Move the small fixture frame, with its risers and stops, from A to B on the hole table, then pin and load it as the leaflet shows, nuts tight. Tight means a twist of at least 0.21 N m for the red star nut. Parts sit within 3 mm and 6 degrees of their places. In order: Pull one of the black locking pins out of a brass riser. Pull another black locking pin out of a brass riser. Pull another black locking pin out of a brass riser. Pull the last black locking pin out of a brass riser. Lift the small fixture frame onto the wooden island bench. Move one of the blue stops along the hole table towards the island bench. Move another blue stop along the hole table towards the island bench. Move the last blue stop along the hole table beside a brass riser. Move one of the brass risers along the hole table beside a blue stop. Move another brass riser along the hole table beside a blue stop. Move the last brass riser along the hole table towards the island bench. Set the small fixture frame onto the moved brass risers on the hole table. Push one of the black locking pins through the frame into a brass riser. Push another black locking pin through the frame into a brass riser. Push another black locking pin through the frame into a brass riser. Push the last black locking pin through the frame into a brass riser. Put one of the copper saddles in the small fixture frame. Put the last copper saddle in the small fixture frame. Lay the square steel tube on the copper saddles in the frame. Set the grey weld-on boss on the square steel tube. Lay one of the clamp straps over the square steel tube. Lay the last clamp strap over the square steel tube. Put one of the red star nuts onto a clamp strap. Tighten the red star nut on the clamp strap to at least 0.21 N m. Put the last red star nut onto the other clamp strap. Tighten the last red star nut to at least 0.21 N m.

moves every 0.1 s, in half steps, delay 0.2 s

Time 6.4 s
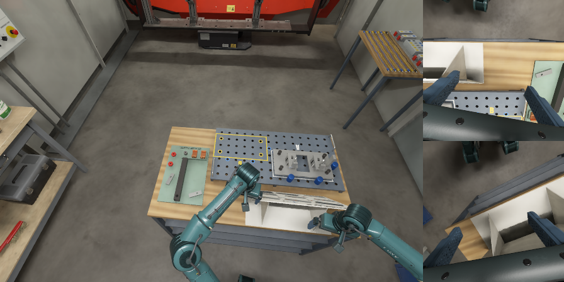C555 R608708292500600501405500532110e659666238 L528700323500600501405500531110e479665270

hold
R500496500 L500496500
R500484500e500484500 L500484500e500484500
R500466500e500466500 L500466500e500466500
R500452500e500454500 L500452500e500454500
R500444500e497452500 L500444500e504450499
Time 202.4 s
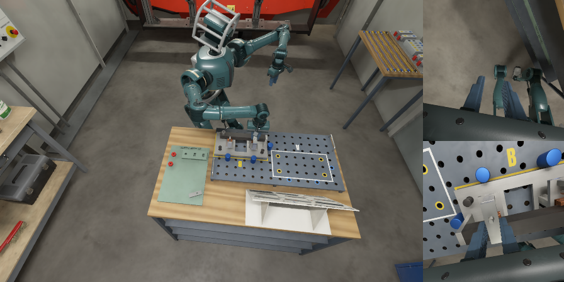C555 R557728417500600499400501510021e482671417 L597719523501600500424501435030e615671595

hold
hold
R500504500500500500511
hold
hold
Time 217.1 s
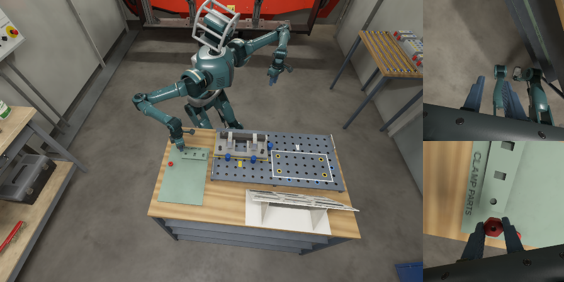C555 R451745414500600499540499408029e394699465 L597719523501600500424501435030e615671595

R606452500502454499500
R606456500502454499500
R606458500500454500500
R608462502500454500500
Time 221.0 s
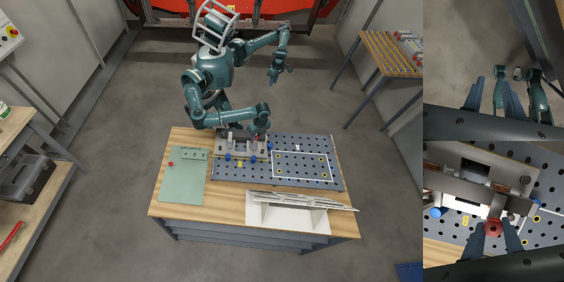C555 R557723414500600499591500541029e483681414 L597719523501600500424501435030e615671595

hold
hold
hold
R499508498
R499514498
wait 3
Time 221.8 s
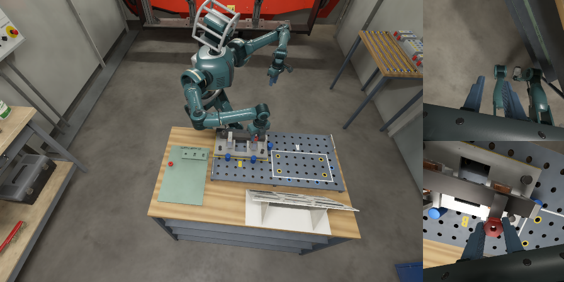C555 R556725413500600499591500541029e483682414 L597719523501600500424501435030e615671595

hold
R502502499500544500500
R502502499500590500500
R502502499500610500500
R502502499500612500500e498492501
R502502499500612500500
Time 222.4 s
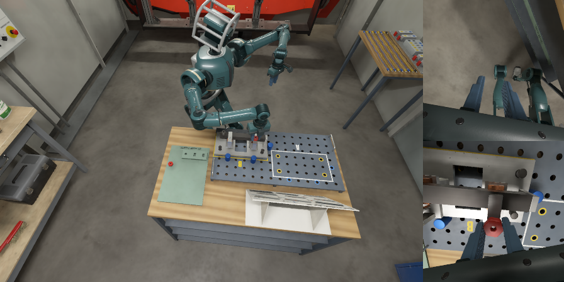C555 R556725413500600499599500512029e483682414 L597719523501600500424501435030e615671595

R502502499500614500500
R502502499499610498500
R502502499499612498500
R502502499500612500500
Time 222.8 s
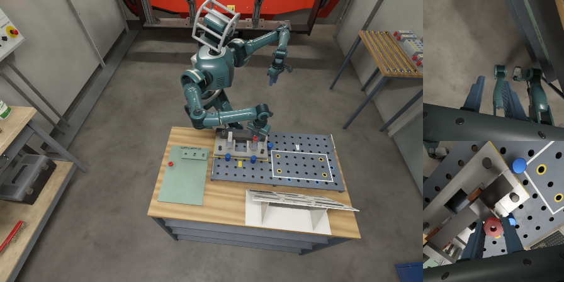C555 R556725413500600499577500437029e483681414 L597719523501600500424501435030e615671596

R502502499500612500500e498490501
R502502499499614498500
R502502499499614498500
R500500497500612500500
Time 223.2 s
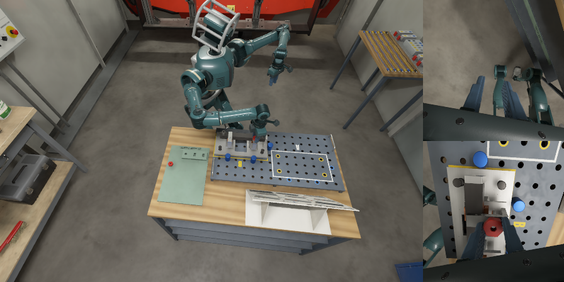C555 R556725414500600500509500400029e482680415 L597719523501600500424501435030e615671595

R500500497500612500500
R500500497500612500500
R500500497500612500500
R500500497500614500500
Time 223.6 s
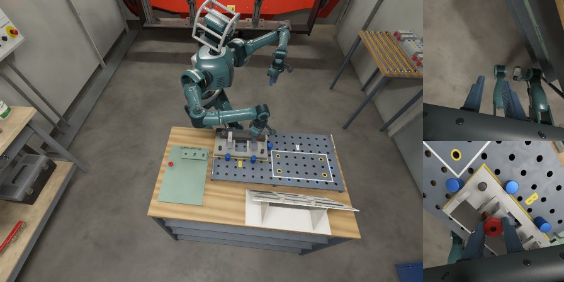C555 R556725414500600500434500425029e482679415 L597719523501600500424501435030e615671596

R500500497498614501500e500488503
R500500497498612501500
R500500497500612500500
R500500497500612500500
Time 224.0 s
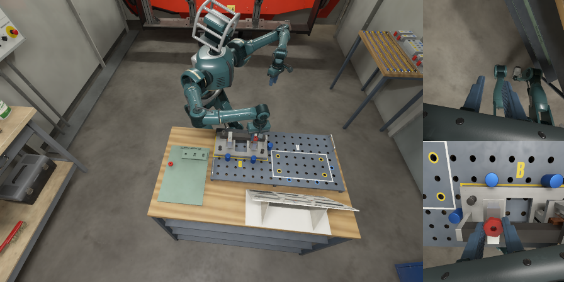C555 R556725414500600500400500506029e482677415 L597719523501600500424501435030e615671596

R500500497498612501500
R500500497500614500500
R500500497500606500500
R500500497500568500500
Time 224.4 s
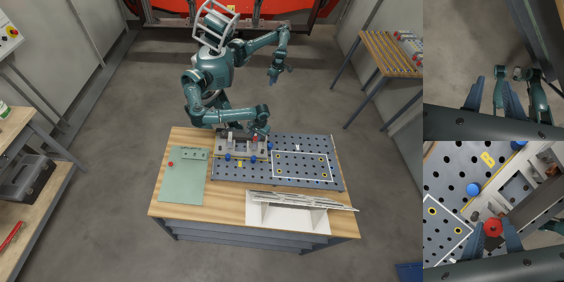C555 R556725414501600499427501569029e482677415 L597719523501600500424501435030e615671595

hold
hold
hold
R500500497500454500510e501492502
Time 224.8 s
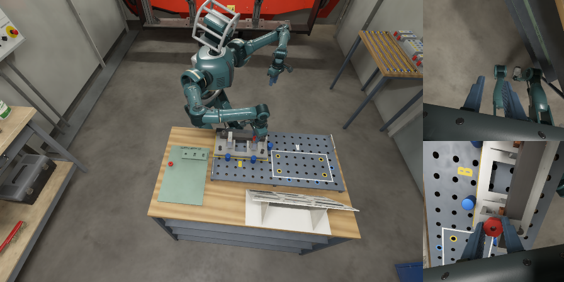C555 R556725414501600499470501595029e482676415 L597719523501600500424501435030e615671595

R500500497500406500507
R500500500500384500500
R498500501500384500500
R500500500498384501500
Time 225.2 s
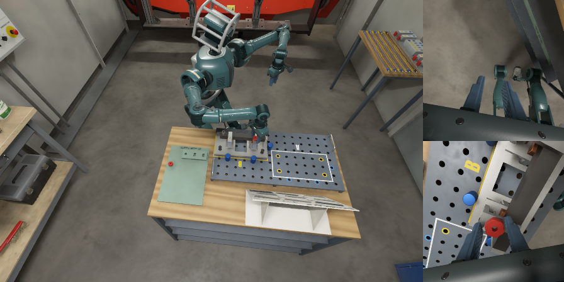C555 R557725413501600499442501581035e482675415 L597719523501600500424501435030e615671595

R500500500500384500500
R501500502500386500500
R500500500500384500500
R500500500500384500500
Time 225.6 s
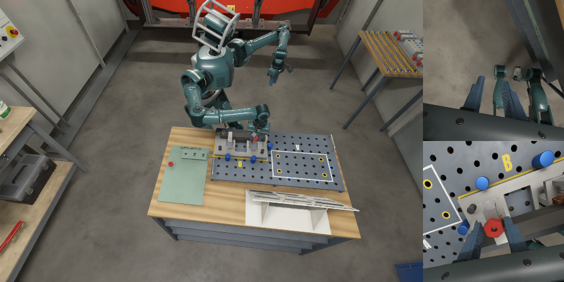C555 R556725413500600499401500512036e482678415 L597719523501600500424501435030e615671595

R500500500500382500500e497500500
R500500500500384500500
R500500500500386500500
R500502500500384500500
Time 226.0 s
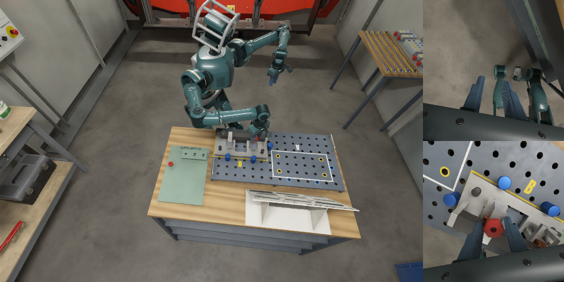C555 R556725413500600499425500434036e482679415 L597719523501600500424501435030e615671595

R500500500500382500500
R500500500500382500500
R500500500500386500500
R500500500500384500500e500500500
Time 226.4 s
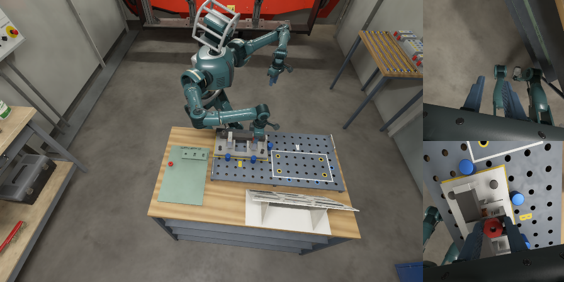C555 R556725413500600499499499400036e482680415 L597719523501600500424501435030e615671595

R500500500500384500500
R500498500500382500500
R500500500500384500500
R500500500500384500500
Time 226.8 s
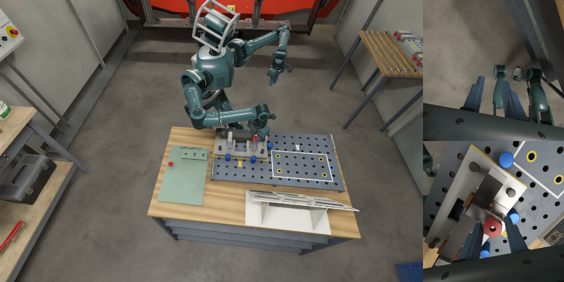C555 R557725413500600499573499432036e482681414 L597719523501600500424501435030e615671595

R500500500500384500500
R500500500500384500500e500500500
R500500500500384500500
R500500500500386500500
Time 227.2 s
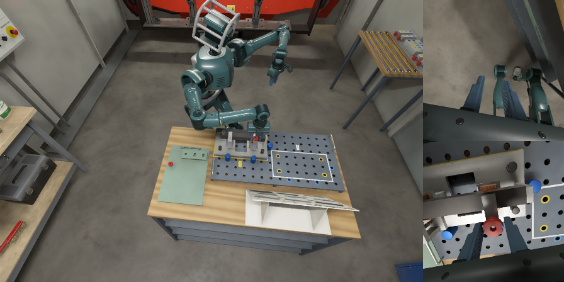C555 R556725413501600499600499508036e482682414 L597719523501600500424501435030e615671595

R500500500498400501464
R499500498498476501500
R500500500500560500500
R499500498500606500500
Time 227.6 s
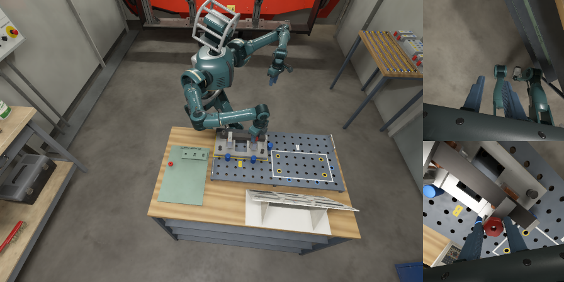C555 R556725413501600499564500577031e482683414 L597719523501600500424501435030e615671595

R500500500500616500500e498488501
R500500500500618500500
R500500500500618500500
R500500500502616499500
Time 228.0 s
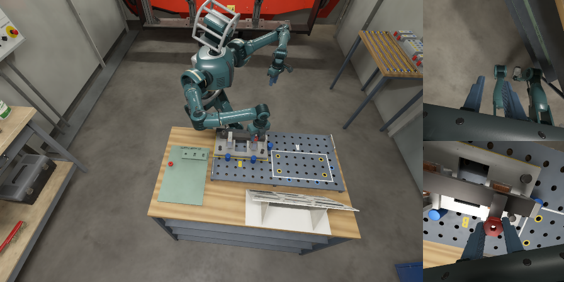C555 R556725413500600499596500529029e482682414 L597719523501600500424501435030e615671595

R500500500502616499500
R502500499500616500500
R502500499500618500500
R502500499500614500500
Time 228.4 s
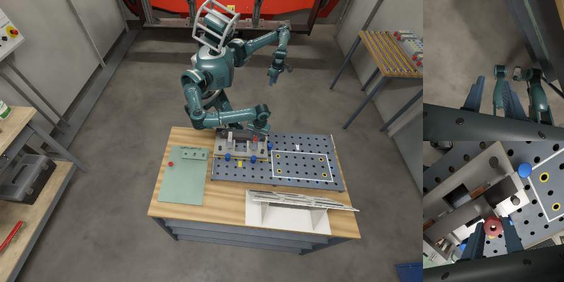C555 R556725413500600499586499448029e482681414 L597719523501600500424501435030e615671595

R502500499500616500500e498490501
R502500499499616498500
R503500497499616498500
R503500497500618500500
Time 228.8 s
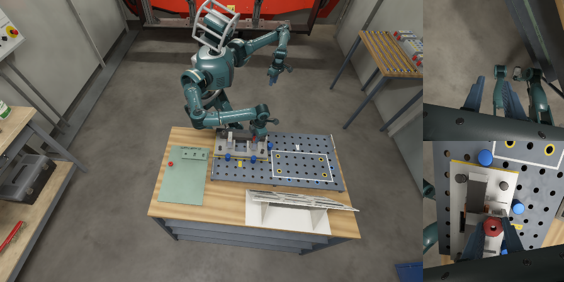C555 R556725413500600499519499402029e482680414 L597719523501600500424501435030e615671595

R503500497499618498500
R503500497499616498500
R502500496500614500500e498490501
R502500496500618500500
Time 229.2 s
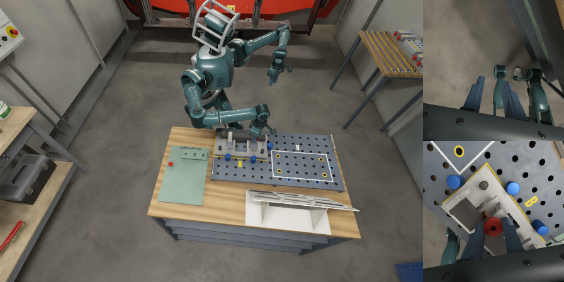C555 R556725414500600499439500420029e482679415 L597719523501600500424501435030e615671595

R502500496499616498500
R502500496497618500500
R502500496498616501500
R502500496500616500500
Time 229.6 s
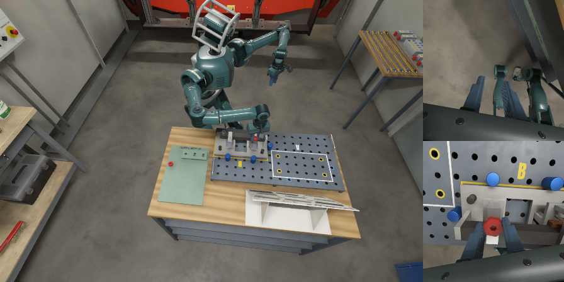C555 R556725414500600500400500491029e482678415 L597719523501600500424501435030e615671596

R499500496500616500500e497486503
R499500496500618500500
R499500496498610501500
R499500496498570501500
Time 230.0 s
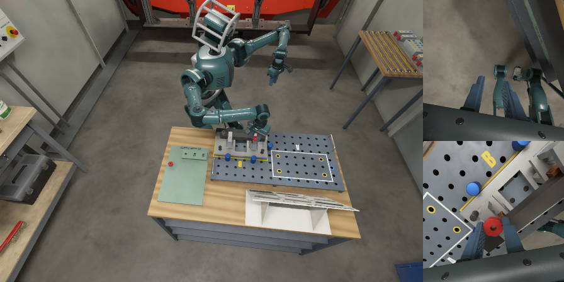C555 R557725414501600500426501567029e482677415 L597719523501600500424501435030e615671596

hold
R497500497500506500500
hold
hold
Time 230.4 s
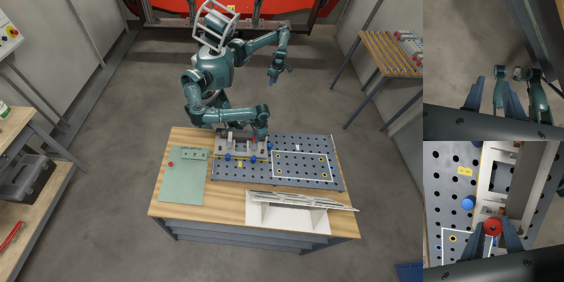C555 R557725414501600500469501595029e482675415 L597719523501600500424501435030e615671596

R499500498498452501510
R499500498498406501507
R500500497500382500500
R499500498500384500500
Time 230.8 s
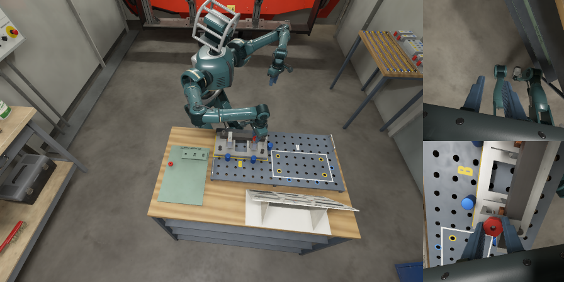C555 R557725414501600499460501592030e482676415 L597719523501600500424501435030e615671595

R500500500500382500500
R500502500500384500500
R500502500500386500500e500502500
R500500500500384500500
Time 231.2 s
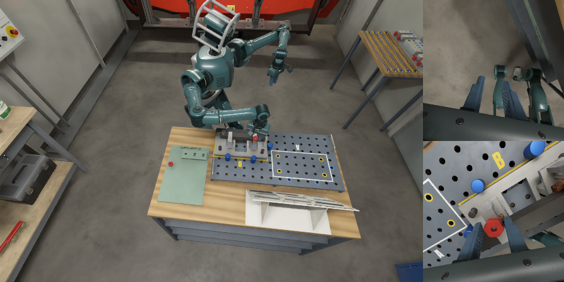C555 R556725413500600499405501531036e482678415 L597719523501600500424501435030e615671595

R500498500500384500500
R500500500500384500500
R500502500500382500500
R500500500500382500500
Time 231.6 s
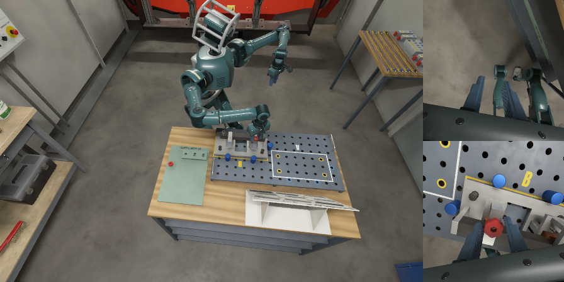C555 R556725413500600500412500452036e482679415 L597719523501600500424501435030e615671595

R500498500500386500500e500500500
R500500500500384500500
R500500500500384500500
R500500500500384500500
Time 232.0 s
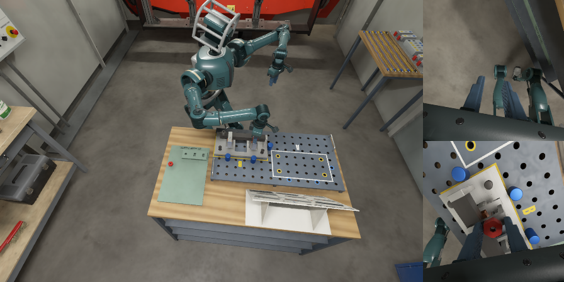C555 R556725413500600499478499403036e482680415 L597719523501600500424501435030e615671595

R500500500500384500500
R500502500500384500500
R500500500500384500500e500498500
R500500500500386500500
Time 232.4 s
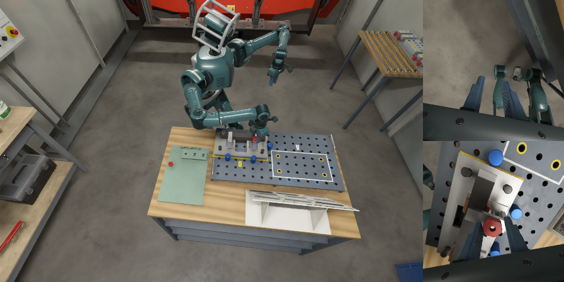C555 R556725413500600499557499418036e483681414 L597719523501600500424501435030e615671595

R500500500500384500500
R500500500500384500500
R500500500500382500500
R500500500500384500500
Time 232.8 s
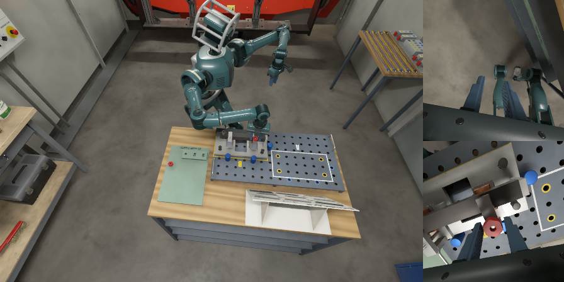C555 R556725413500600499599499486036e482682414 L597719523501600500424501435030e615671595

R500500500500384500500
R500500500500400500464
R500500500500478500500e500496500
R500500500500562500500
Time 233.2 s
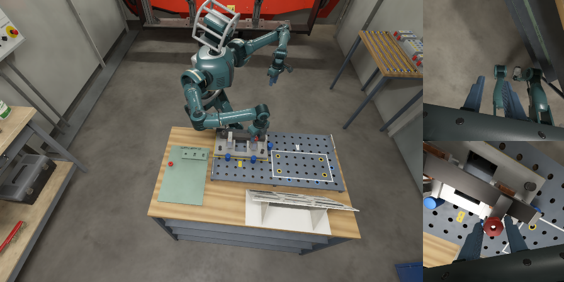C555 R556725413501600499576500565036e483683414 L597719523501600500424501435030e615671595

R499500498500606500500
R499500498501616502500
R500500500501618502500
R500500500500618500500e501490502
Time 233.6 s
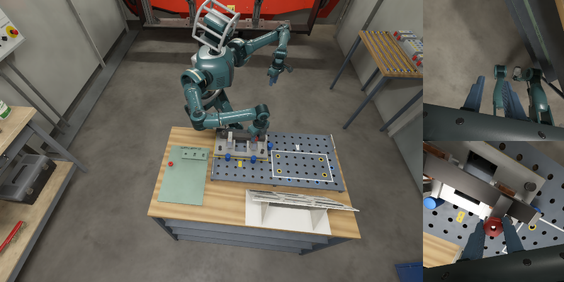C555 R556725413501600499587500549029e482683414 L597719523501600500424501435030e615670595

R500500500500616500500
R502500499500614500500
R502500499500618500500
R502500499500616500500
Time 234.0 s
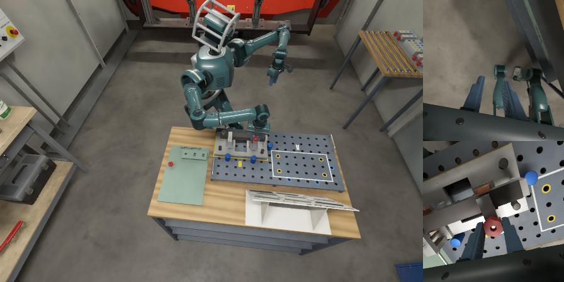C555 R556725413501600499594499467029e482682414 L597719523501600500424501435030e615671596

R502500499500616500500
R502500499500616500500e501490502
R502500499500616500500
R502500499500618500500
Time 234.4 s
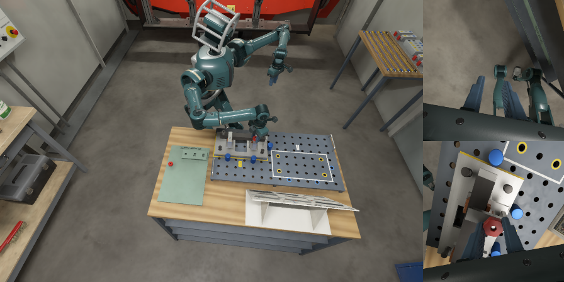C555 R556725413501600499538499408029e482681414 L597719523501600500424501435030e615671595

R503500497500618500500
R503500497500614500500
R503500497500616500500
R502500496500616500500
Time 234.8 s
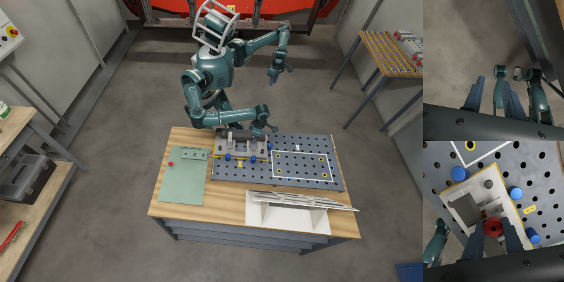C555 R556726414500600499457499410029e482680415 L597719523501600500424501435030e615671595

R502500496500618500500e497486503
R502500496499616498500
R502500496499618498500
R502500496500616500500
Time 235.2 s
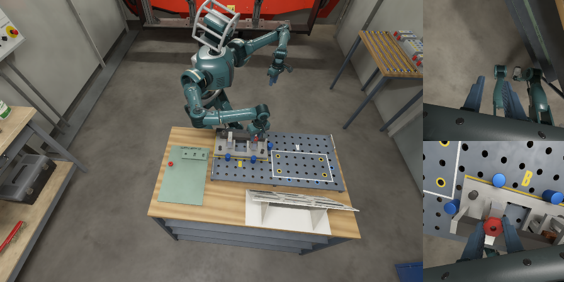C555 R556726414500600500402500481029e482678415 L597719523501600500424501435030e615671596

R500500497500618500500
R500500497500616500500
R500500497500616500500
R500500497500608500500
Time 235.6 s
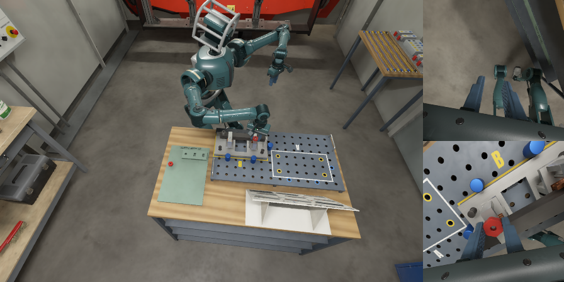C555 R556726414500600500414500551029e482677415 L597719523501600500424501435030e615671596

R500500497500572500500
hold
hold
hold
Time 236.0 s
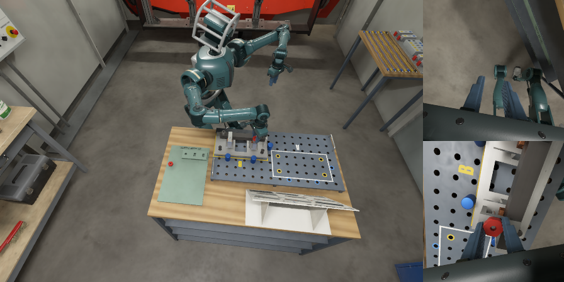C555 R557726414501600500468500595029e482676415 L597719523501600500424501435030e615671595

R500500497500454500510
R500500497500406500507
R499500498500384500500e497500500
R498500501500384500500
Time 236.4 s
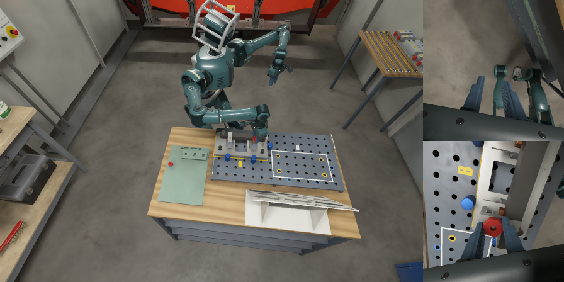C555 R557726413501600500460501592032e482677415 L597719523501600500424501435030e615671595

R500500500500384500500
R500502500500382500500
R500500500500384500500
R500500500499384498500
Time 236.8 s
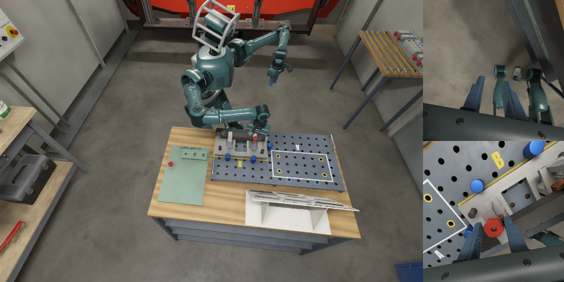C555 R556726413500600500405500532036e482677415 L597719523501600500424501435030e615671595

R500500500499384498500
R500500500500386500500
R500500500500384500500e500500500
R500500500500386500500
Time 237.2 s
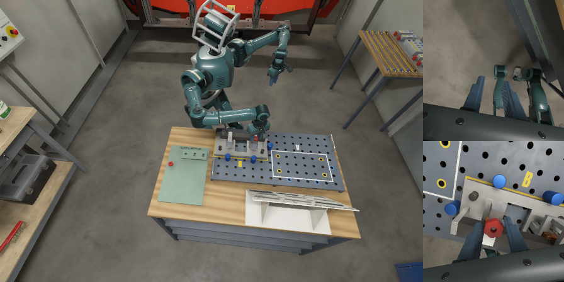C555 R556726413501600499413500451036e482679415 L597719523501600500424501435030e615671595

R500500500500384500500
R500500500500384500500
R500500500500382500500
R500500500500382500500
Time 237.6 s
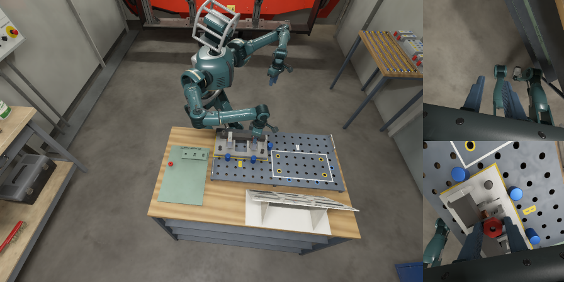C555 R556726413500600499477500403036e482680414 L597719523501600500424501435030e615671595

R500500500500386500500e500500500
R500500500500386500500
R500498500500384500500
R500500500500384500500
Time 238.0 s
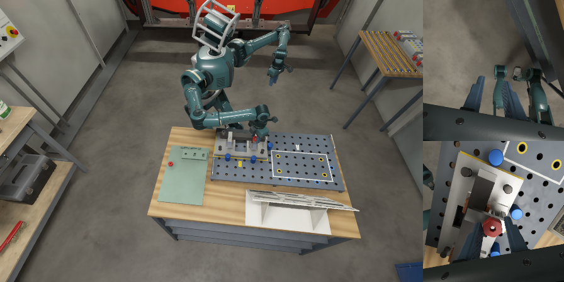C555 R556726413500600499557499418036e482681414 L597719523501600500424501435030e615671595

R500500500500382500500
R500502500500384500500
R500500500500384500500e500500500
R500500500500386500500
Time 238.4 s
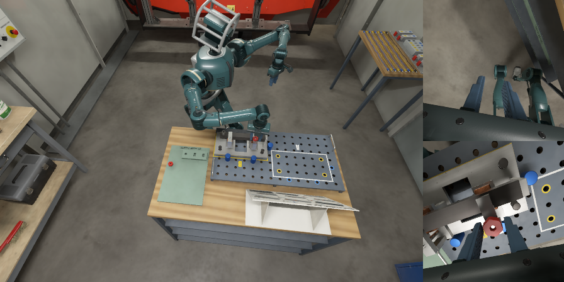C555 R556726413500600499599499488036e482682414 L597719523501600500424501435030e615671595

R500500500500386500500
R500500500500400500464
R500500500500476500500
R500500500500560500500
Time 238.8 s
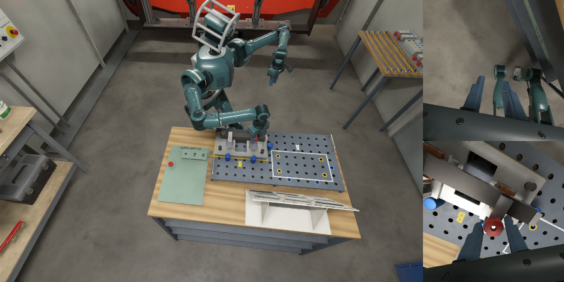C555 R556726413501600499576500565036e482683414 L597719523501600500424501435030e615671595

R499500498500608500500
R500502500500618500500e498488501
R500500500500616500500
R500500500500616500500
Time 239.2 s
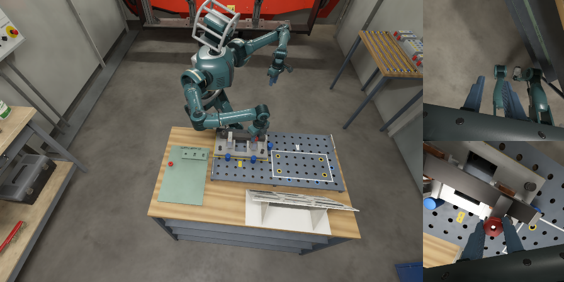C555 R556726413501600499588500548029e482683414 L597719523501600500424501435030e615671596

R500500500500616500500
R500500500500618500500
R502500499500614500500
R502500499500616500500
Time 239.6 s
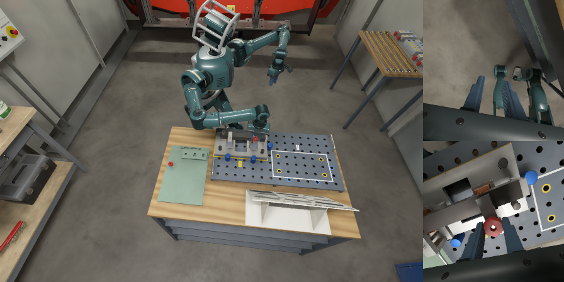C555 R556726413501600499594499466029e482682414 L597719523501600500424501435030e615671595

R502502499500618500500
R502502499500616500500
R502502499500616500500e498490501
R502502499500616500500
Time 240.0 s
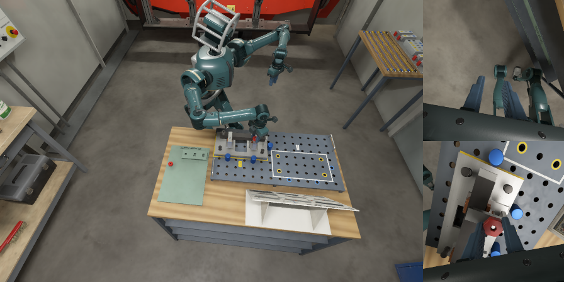C555 R556726413500600499539499408029e482681414 L597719523501600500424501435030e615671595

R503502497500616500500
R503502497500616500500
R503502497500618500500
R502502496500618500500
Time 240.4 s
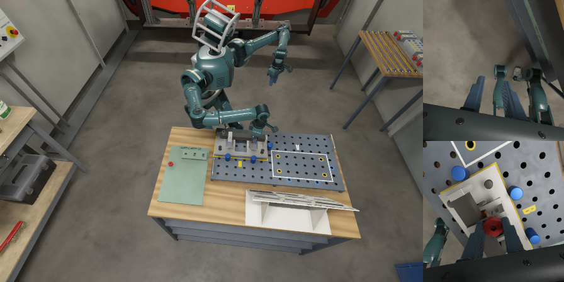C555 R556726414500600499458499409029e482680415 L597719523501600500424501435030e615671595

R502502496499616498500
R502502496499616498500e498490501
R502502496499616498500
R502502496499618498500
